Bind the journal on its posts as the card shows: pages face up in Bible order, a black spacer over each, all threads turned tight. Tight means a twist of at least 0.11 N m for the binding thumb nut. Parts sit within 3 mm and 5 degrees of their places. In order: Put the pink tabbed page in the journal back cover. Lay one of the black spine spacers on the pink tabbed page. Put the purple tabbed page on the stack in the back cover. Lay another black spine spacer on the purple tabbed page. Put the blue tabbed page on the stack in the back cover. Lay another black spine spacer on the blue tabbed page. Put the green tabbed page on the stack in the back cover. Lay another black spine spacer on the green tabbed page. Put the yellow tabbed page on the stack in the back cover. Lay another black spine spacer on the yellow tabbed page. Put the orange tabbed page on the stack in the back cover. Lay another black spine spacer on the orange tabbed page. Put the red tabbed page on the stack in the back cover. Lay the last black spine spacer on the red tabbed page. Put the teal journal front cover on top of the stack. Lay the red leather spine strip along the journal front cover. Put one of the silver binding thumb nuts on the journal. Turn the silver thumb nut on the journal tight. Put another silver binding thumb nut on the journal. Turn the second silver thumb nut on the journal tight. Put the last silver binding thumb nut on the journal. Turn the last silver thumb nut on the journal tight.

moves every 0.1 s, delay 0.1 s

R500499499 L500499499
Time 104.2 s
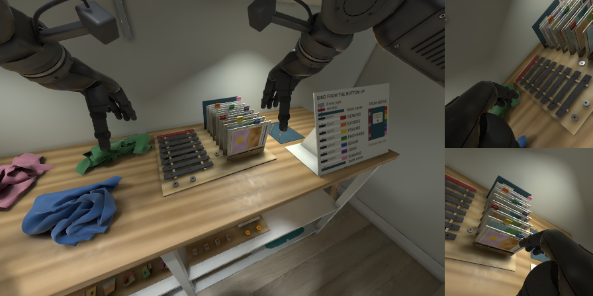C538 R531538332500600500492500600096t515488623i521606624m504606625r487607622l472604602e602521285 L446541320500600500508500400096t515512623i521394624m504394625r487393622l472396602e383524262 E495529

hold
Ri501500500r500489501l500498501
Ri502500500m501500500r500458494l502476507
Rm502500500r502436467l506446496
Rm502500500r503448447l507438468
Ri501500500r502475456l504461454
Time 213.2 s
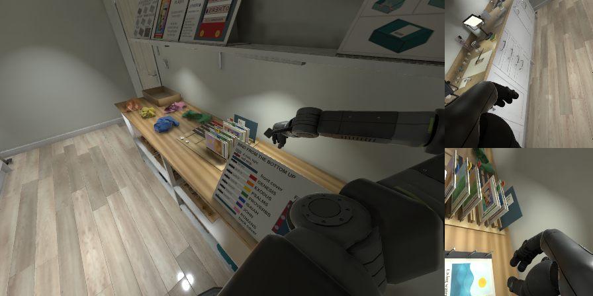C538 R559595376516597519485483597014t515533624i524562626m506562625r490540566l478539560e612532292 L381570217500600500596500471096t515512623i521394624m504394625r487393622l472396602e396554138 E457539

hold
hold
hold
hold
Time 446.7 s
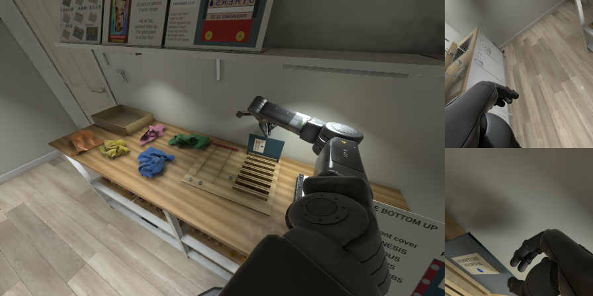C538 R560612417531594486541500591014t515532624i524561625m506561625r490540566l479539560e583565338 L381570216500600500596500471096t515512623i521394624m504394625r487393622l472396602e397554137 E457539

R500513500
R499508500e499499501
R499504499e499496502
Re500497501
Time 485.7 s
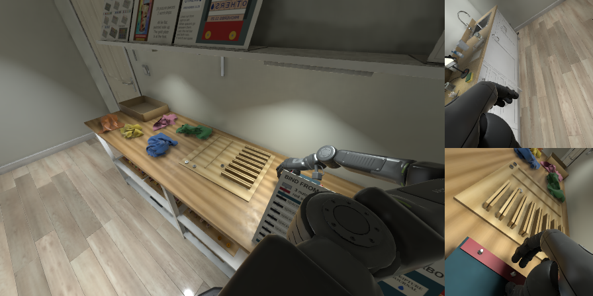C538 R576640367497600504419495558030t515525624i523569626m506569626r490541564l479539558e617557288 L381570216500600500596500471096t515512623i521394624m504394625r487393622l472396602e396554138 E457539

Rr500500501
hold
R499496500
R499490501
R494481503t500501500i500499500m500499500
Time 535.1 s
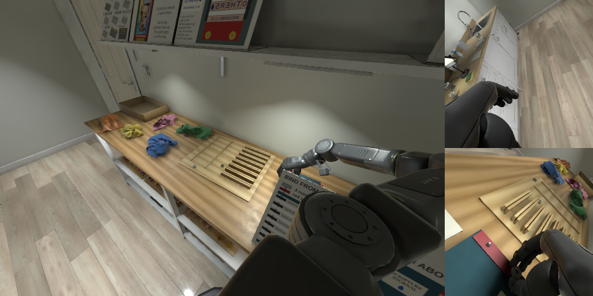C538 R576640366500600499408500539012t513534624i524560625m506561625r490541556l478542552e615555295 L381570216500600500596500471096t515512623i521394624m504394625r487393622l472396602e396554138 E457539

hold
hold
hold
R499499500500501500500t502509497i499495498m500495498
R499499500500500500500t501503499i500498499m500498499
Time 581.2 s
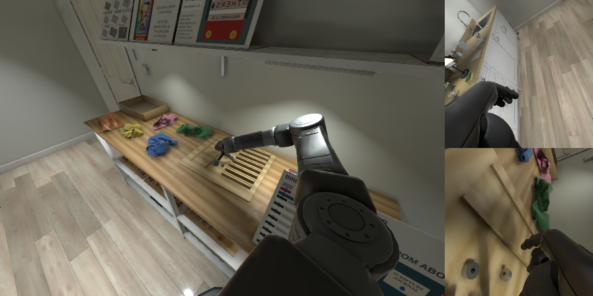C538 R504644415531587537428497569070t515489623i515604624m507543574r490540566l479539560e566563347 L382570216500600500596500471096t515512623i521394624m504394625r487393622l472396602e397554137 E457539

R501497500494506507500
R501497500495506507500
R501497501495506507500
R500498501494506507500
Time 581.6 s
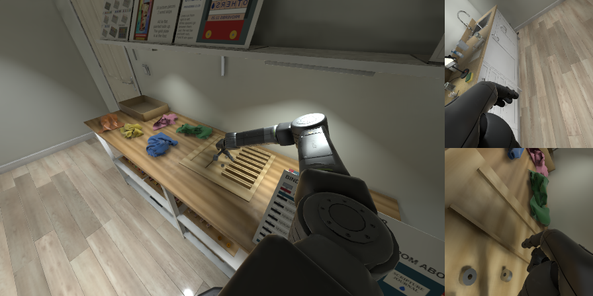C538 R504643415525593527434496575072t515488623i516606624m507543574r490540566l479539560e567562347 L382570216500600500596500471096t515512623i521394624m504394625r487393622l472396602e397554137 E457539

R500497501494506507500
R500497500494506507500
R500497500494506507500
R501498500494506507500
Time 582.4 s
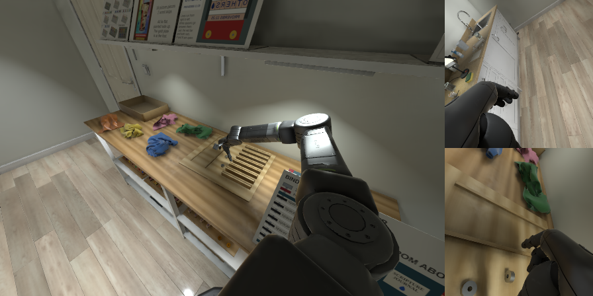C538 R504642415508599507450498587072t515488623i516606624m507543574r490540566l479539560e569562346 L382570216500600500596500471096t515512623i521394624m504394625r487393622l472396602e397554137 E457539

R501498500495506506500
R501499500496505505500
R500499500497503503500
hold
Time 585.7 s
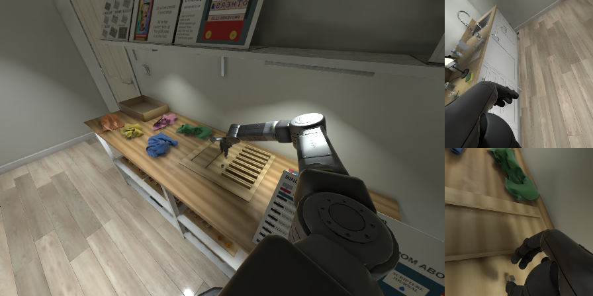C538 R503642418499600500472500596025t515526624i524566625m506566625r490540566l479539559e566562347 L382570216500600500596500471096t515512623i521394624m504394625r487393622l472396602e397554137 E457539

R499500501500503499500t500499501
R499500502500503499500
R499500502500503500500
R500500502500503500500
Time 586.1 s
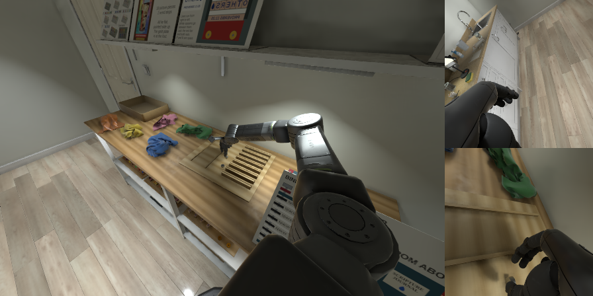C538 R503643418500600500477500597028t515525624i524568625m506569625r490540567l479539560e564563348 L382570216500600500596500471096t515512623i521394624m504394625r487393622l472396602e397554137 E457539

R500500502500503500500
R499500502500504500500
R499503501
R499508500
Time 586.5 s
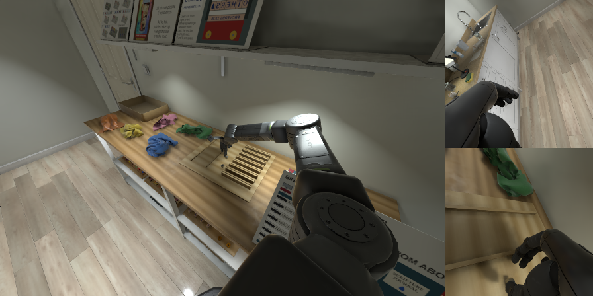C538 R503643419500600500481500598028t515526624i524568625m506569625r490540567l479539560e563563348 L382570216500600500596500471096t515512623i521394624m504394625r487393622l472396602e397554137 E457539

R500511500
R500511501
R501508501
R501503502
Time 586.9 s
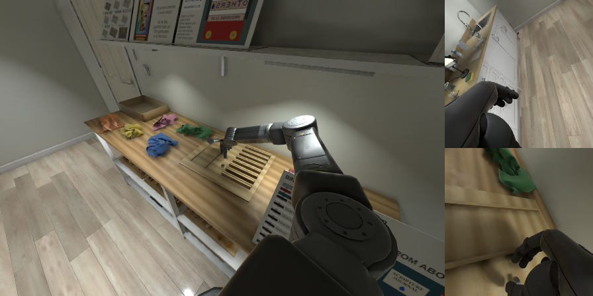C538 R503648419500600500482500598028t515526624i524568625m506569625r490540567l479539560e562565348 L382570216500600500596500471096t515512623i521394624m504394625r487393622l472396602e397554137 E457539

R503500504
R504498505
R504497504
R503497504
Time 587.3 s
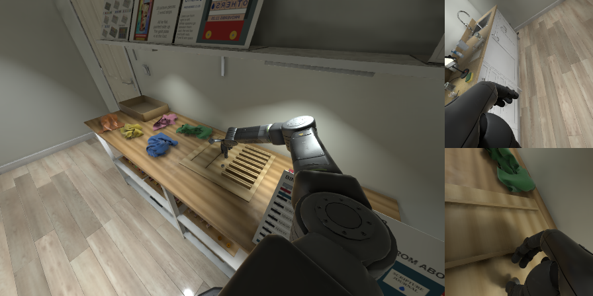C538 R504648421500600500482500598028t515526624i524568625m506569625r490540567l479539560e561565349 L382570216500600500596500471096t515512623i521394624m504394625r487393622l472396602e397554137 E457539

R504496504
R504496504
R506495501
R506494496
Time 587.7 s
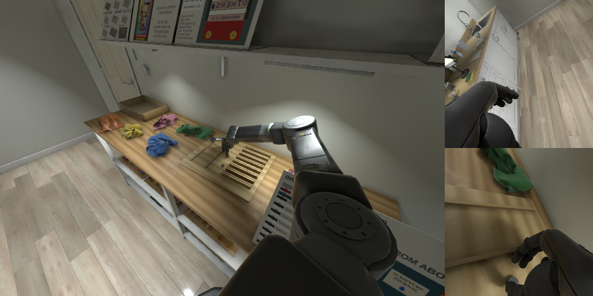C538 R506647422500600500482500598028t515526624i524568625m506569625r490540567l479539560e562565348 L382570216500600500596500471096t515512623i521394624m504394625r487393622l472396602e397554137 E457539

R506493492
R505494492
R504496495
hold
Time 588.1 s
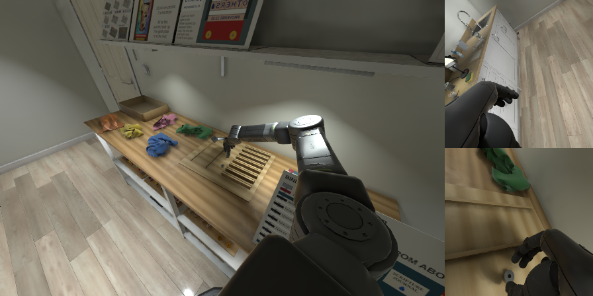C538 R508645420500600500482500598028t515526624i524568625m506569625r490540567l479539560e565564347 L381570216500600500596500471096t515512623i521394624m504394625r487393622l472396602e397554137 E457539

hold
hold
R499503499
R499506499
R499510500
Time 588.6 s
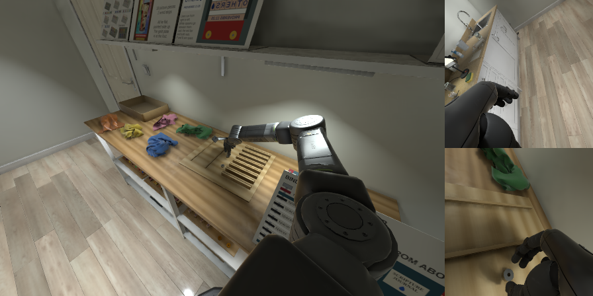C538 R508645420500600500482500598028t515526624i524568625m506569625r490540567l479539560e566564347 L382570216500600500596500471096t515512623i521394624m504394625r487393622l472396602e397554137 E457539

R499511500
R500511500500501500500
R500508500
R499504500
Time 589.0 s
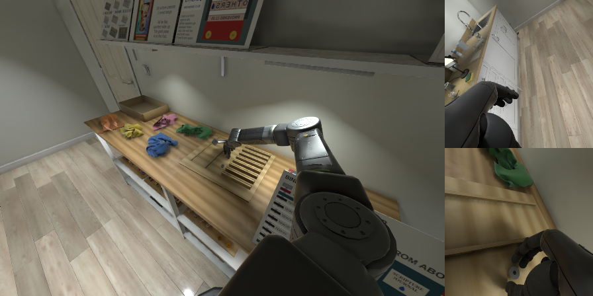C538 R508650420500600500482500598028t515526624i524568625m506569625r490540567l479539560e564566347 L382570216500600500596500471096t515512623i521394624m504394625r487393622l472396602e397554137 E457539

hold
hold
Rt500505500i500496500m500496500
R500500500
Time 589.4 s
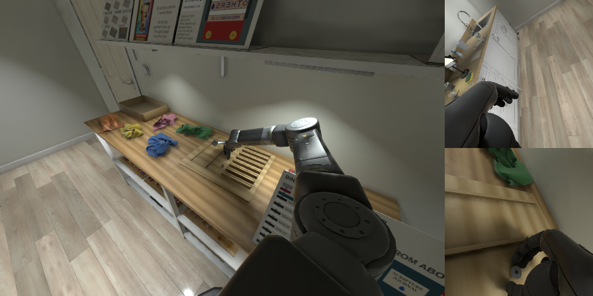C538 R508650420500600500482500598027t515526624i524568625m506568625r490540567l479539560e564566348 L382570216500600500596500471096t515512623i521394624m504394625r487393622l472396602e397554137 E457539

Rt500506500i500496500m500496500
Rt500505500i500496500m500495500
Rt500505500i500496500
Rt500505500i500496500m500495500
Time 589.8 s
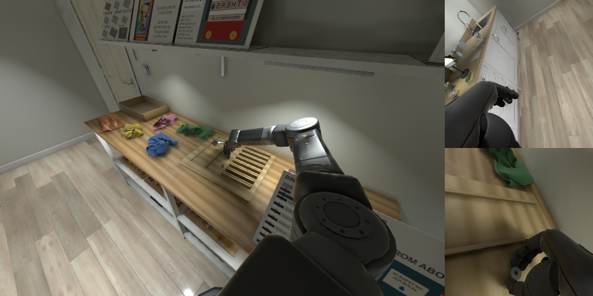C538 R508650420500600500482500598017t515530625i524563625m506563625r490540567l479539560e564566348 L382570216500600500596500471096t515512623i521394624m504394625r487393622l472396602e397554137 E457539

Rt500501499i500496500m500501500
Rt500501499i500496500
Ri500495500
Rt500506499i500500499m500497499r500500499l500500499
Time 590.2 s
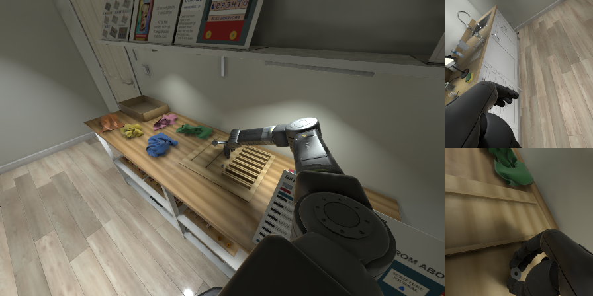C538 R508650420500600500482500598016t515530625i524559626m506563625r490540567l479539560e564566348 L382570216500600500596500471096t515512623i521394624m504394625r487393622l472396602e397554137 E457539

Rt501511498i499499499m500495499r500500497l500500498
Rt502514496i499498498m500494498l501500497
Rt501512497i499496499r500500497
Rt501510497r500500497l501501497
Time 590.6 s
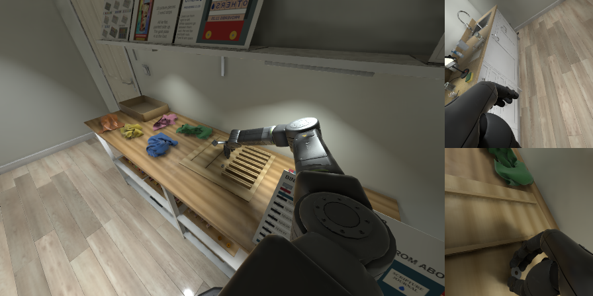C538 R508650420500600500482500598013t515534624i524559625m506562625r490540564l479539557e564566348 L382570216500600500596500471096t515512623i521394624m504394625r487393622l472396602e397554137 E457539

Rm500494498r500500497
Ri499495498r500500497l501500498
Rr500500497l500500498
R500499500
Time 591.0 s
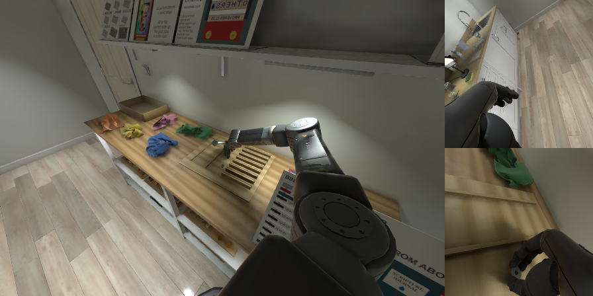C538 R508650420500600500482500598012t515533624i524559625m506562625r490540561l479540555e564566348 L382570216500600500596500471096t515512623i521394624m504394625r487393622l472396602e397554137 E457539

R501494500r500501497l500500498e500494501
R503488498500499500500
R511479494500495500500l500501498
R523476487500491500500
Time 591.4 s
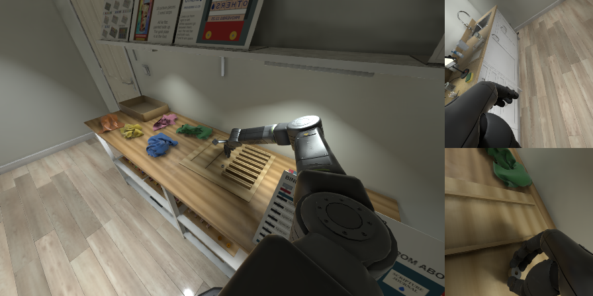C538 R509648419500600500481500598013t515533624i524559625m506562626r491541558l479540553e565564347 L382570216500600500596500471096t515512623i521394624m504394625r487393622l472396602e397554137 E457539

R536479481500487500500i499496499r499501499
R545486477500483500500
R549490475500482500500l500501499
R548491475500482500500t500510497r500502499
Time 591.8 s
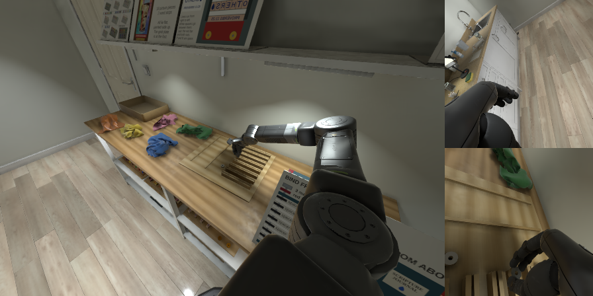C538 R524641412500600500463500593013t515533624i524559625m506562626r490541557l478541552e581560340 L381570216500600500596500471096t515512623i521394624m504394625r487393622l472396602e397554137 E457539

R548491475500482500500
R548491475499482500500
R548490474499482500500e532497464
R548490475499482500500e529502464 Le499502501
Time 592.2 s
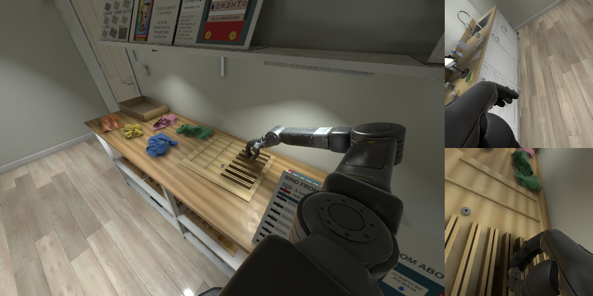C538 R543637401500600500441500581013t515533624i523559625m506562626r490543556l478542551e597558326 L381570216500600500596500471096t515512623i521394624m504394625r487393622l472396602e397554137 E457539

R548490475499482500500e524505464
R548490475499482501500e521506466
R547491475499482500500e518507467
R546491476500482500500
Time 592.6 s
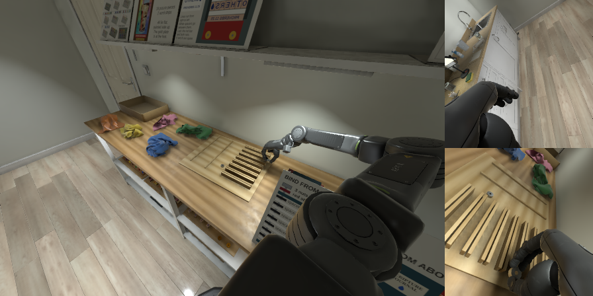C538 R563633391500600500423500564013t515533624i523559625m506562626r490543556l478542551e608559312 L381570216500600500596500471096t515512623i521394624m504394625r487393622l472396602e397554137 E457539

R546491476500482500500
R544493477499483500500
R534503482499486500500
R522512489499491500500
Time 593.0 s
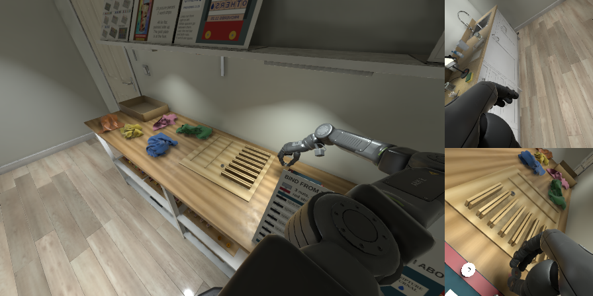C538 R581630382499600501410499544013t515533624i523559625m506562626r490543556l478542551e613562301 L381570216500600500596500471096t515512623i521394624m504394625r487393622l472396602e396554137 E457539

R511515495499495499500t500509498m500493497
R504511498
R500506500
hold
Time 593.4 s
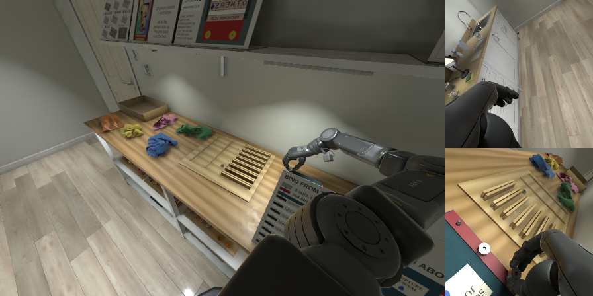C538 R586636379500600500407500538013t515533625i523559625m507562625r490543556l478542551e613564301 L381570216500600500596500471096t515512623i521394624m504394625r487393622l472396602e396554137 E457539

R499499500
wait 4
R498499501
hold
hold
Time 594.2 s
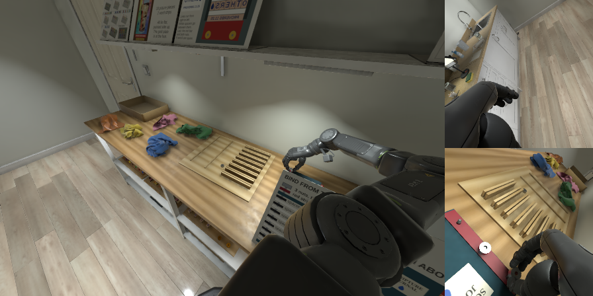C538 R586636379500600500407500538013t515533625i523559625m507562625r490543556l478542551e612564301 L381570216500600500596500471096t515512623i521394624m504394625r487393622l472396602e396554137 E457539

R498498500
hold
hold
R499500500501500501500
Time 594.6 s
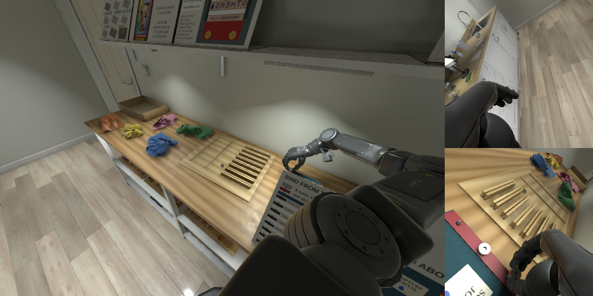C538 R586636379500600500407500538013t515533625i523559625m507562625r490543556l478542551e612564301 L381570216500600500596500471096t515512623i521394624m504394625r487393622l472396602e396554137 E457539

R500501499
R501502499502500502500
R501503498503500502500
R500503498503501502500
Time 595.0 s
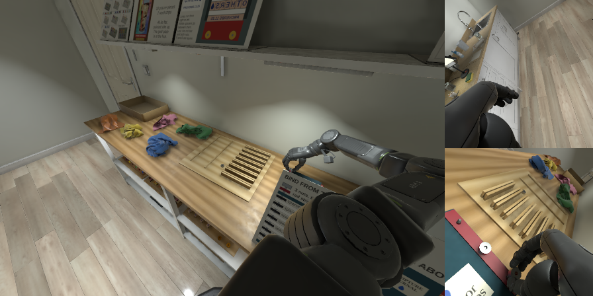C538 R586637379498600502408497538013t515533625i523559625m507562625r490543556l478542551e613565300 L381570216500600500596500471096t515512623i521394624m504394625r487393622l472396602e396554137 E457539

R499503498502500502500
R499502500
R499503500
R499503500
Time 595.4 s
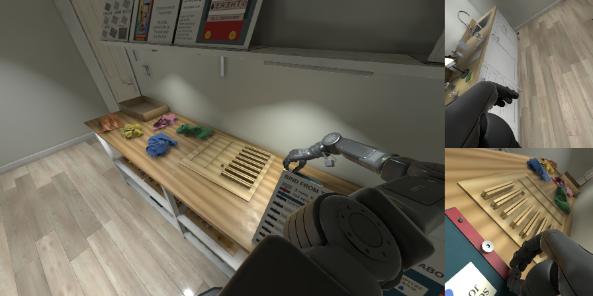C538 R586638379495600505408494538013t515533625i523559625m507562625r490543556l478542551e613566299 L381570216500600500596500471096t515512623i521394624m504394625r487393622l472396602e396554137 E457539

hold
hold
R500502500
R501501500498501499500
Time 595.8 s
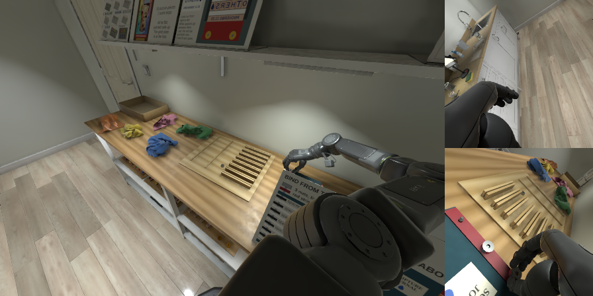C538 R586638379495600505408494538013t515533625i523559625m507562625r490543556l478542551e613567299 L381570216500600500596500471096t515512623i521394624m504394625r487393622l472396602e397554138 E457539

hold
R501502500
R500501500
R500500500
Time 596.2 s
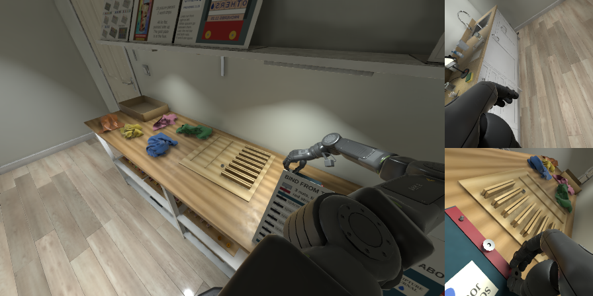C538 R587639379496600503408495539013t515533625i523559625m507562625r490543556l478542551e613566299 L381570216500600500596500471096t515512623i521394624m504394625r487393622l472396602e396554137 E457539

hold
R499500500
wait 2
R499500500498501498500t500512496m499492496
R499500500497503496500
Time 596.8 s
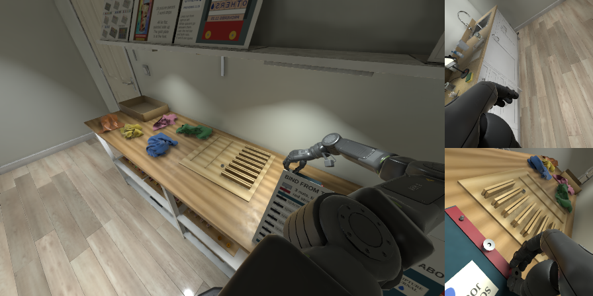C538 R587639379496600503408496539013t515533625i523559625m507562625r490543556l478542551e613566299 L381570216500600500596500471096t515512623i521394624m504394625r487393622l472396602e397554137 E457539

R498500500497514497500
R498500500499525499500
R499500500500534500500m500492497
R500500500500538499500
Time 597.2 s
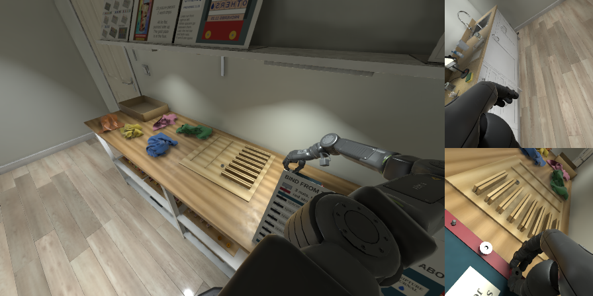C538 R587639378500600500416500555012t514533624i523559625m506562625r490543556l478542551e614563297 L381570216500600500596500471096t515512623i521394624m504394625r487393622l472396602e397554137 E457539

R499500500500538499500
R499500500500530500500
R498500500501521501500
R499500500500516500500e494473509
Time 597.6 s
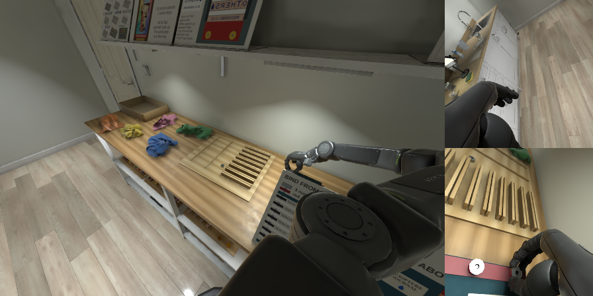C538 R587639379501600500451500587012t514534624i523559625m506562625r490543556l478542551e615551295 L381570216500600500596500471096t515512623i521394624m504394625r487393622l472396602e397554138 E457539

R499500500500515500500e492475512
R498500500500512500500t501506498i500497499m500495498
R498500500500508500500t500501500i500499500m500499500
R499500499499502500500t500499500i500501500m500501500e499498502
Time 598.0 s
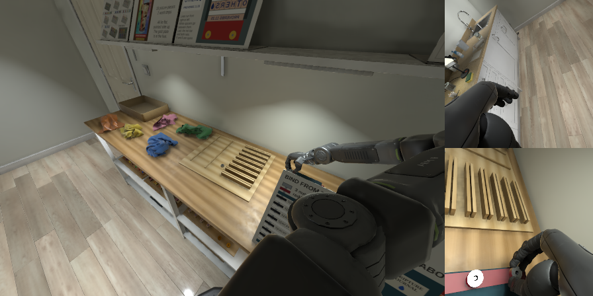C538 R587639379500600500470500595012t514533624i524559625m506563625r490543556l478542551e612541299 L381570216500600500596500471096t515512623i521394624m504394625r487393622l472396602e397554137 E457539

R499500500500495500500t500498500i500502500m500501500e503505496
R500500500500490500500t501498500i500503500m500502500
R500499500500487500500t500497500i500503500m500502500
R499499500500486500500t501495500i500506500m500504500r500499502l500499501
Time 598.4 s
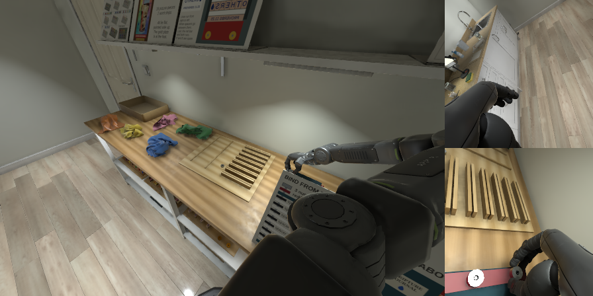C538 R587639378500600500466500594017t513531624i524561625m506565625r490543556l478542551e613543298 L381570216500600500596500471096t515512623i521394624m504394625r487393622l472396602e397554137 E457539

R498499501500485500500t501496500r500498506l501498505
R498499501500479500500m500501500r500499504l500499504 L498500501
R498499501500473500500m500499500r500497504l501498504
R499499501500469500500r500498504l500499504
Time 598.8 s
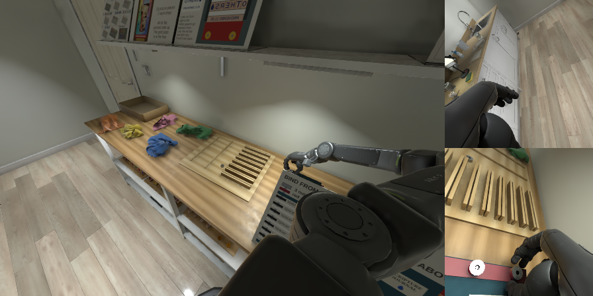C538 R586639379500600500446500584026t514527624i524567625m506569625r490541560l478540554e615554294 L381570216500600500596500471096t515512623i521394624m504394625r487393622l472396602e397554137 E457539

R499499501500468500500t500504500i500497500m500497500r500499505l501499505
R499499501500468500500t500505500i500496500m500495500
R499499501500471500500t500505500i500496500m500495500r500501502
R499499501500483500500t500504500i500496500m500495500
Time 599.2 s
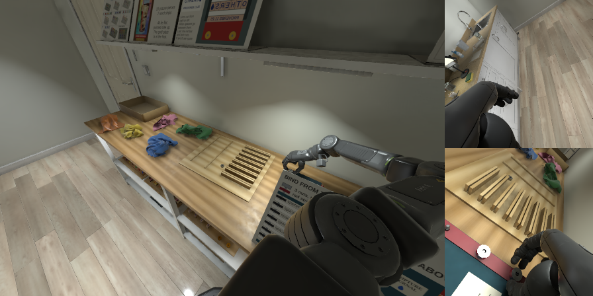C538 R586639379500600500415500553021t515529624i524565625m506565625r490540565l479539559e614564297 L381570216500600500596500471096t515512623i521394624m504394625r487393622l472396602e396554137 E457539

R499499500500497499500t500499500i500496500m500495500
R499499500500514499500t500502499i499500500m500499500
R499499499500526500500t500507498i499499499m500498498r500500499l500500499
R499500499500534500500t501513497i499498499m500497498r500500497l500500497
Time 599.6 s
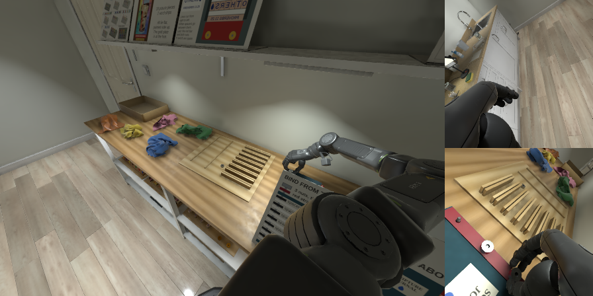C538 R586639379500600500414500551017t515530625i523561625m506561626r490540566l479539560e614564297 L381570216500600500596500471096t515512623i521394624m504394625r487393622l472396602e397554137 E457539

R498499500500538499500t502511497m500496498l501500497e505469488 Le501501499
R498499500500537499500t503510497i500496499m500494498r500500497
R497499500501529500500t502511497m499493497r500500497l501501497
R497499500501520501500t502510497i499495498
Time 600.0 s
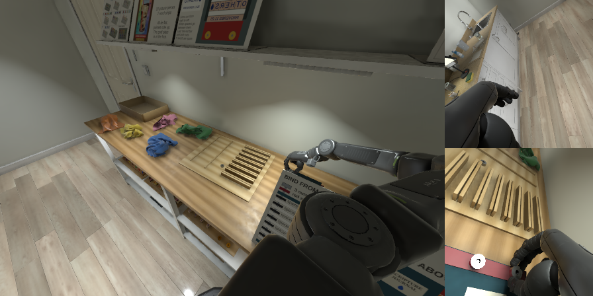C538 R586639379501600500444501583014t515533624i523561625m507562625r490540563l479539557e615554294 L381570216500600500596500471096t515512623i521394624m504394625r487393622l472396602e396554138 E457539

R497499500500516500500m499492497r500500497e493475512
R498499500500515500500t502511497i499496499r500500497l500500498e492476512
R497498500500512500500t501505499i500498500m500496499r500500499l500500499
R497498500500507500500t499500500i501500500m500501500r500500501l500500501
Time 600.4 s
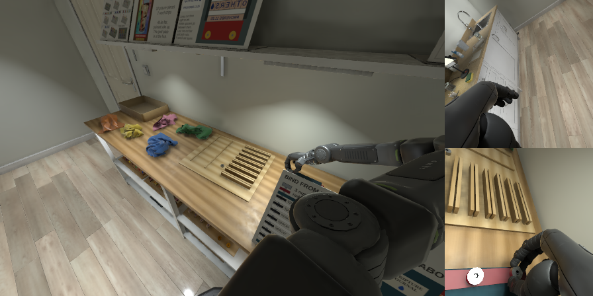C538 R586639379500600500467500594013t515533624i523560624m505561625r490540560l479540554e613543298 L381570216500600500596500471096t515512623i521394624m504394625r487393622l472396602e396554137 E457539

R498499500500501500500t500499500i500501500m500501500
R499499500500494500500t500499500i500502500m500502500e503504495
R500499500500489500500t501498500i500503500m500502500
R499499500500487500500t501497500i500503500m500503500
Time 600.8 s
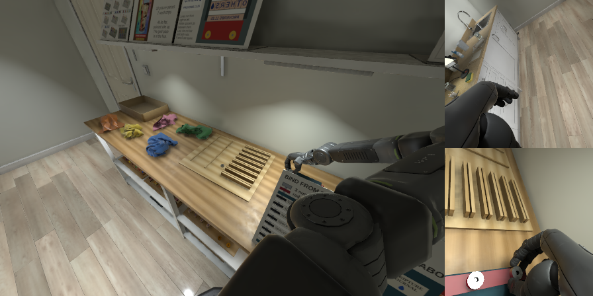C538 R586639379500600500469500595016t514531624i524561625m505563626r490540561l479540555e612541300 L381570216500600500596500471096t515512623i521394624m504394625r487393622l472396602e396554137 E457539

R499499500500487500500
R499499500500485500500t500497500i500502501r500500502l500500502
R499499501500478500500i500502501m501501500e504529493
R499499501500472500500i500502500
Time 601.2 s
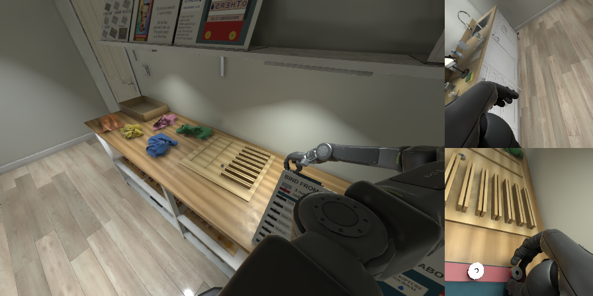C538 R586639379500600500452500588022t515529624i524564625m505566626r490540561l479540556e615551295 L381570216500600500596500471096t515512623i521394624m504394625r487393622l472396602e396554137 E457539

R499499501500469500500r500500502l500500502
R499500500500468500500t500504500i500495500m500495500r500500503l500499503
R500500500500468500500t500505500i500496500
R500499501500472500500i500496500m500494500
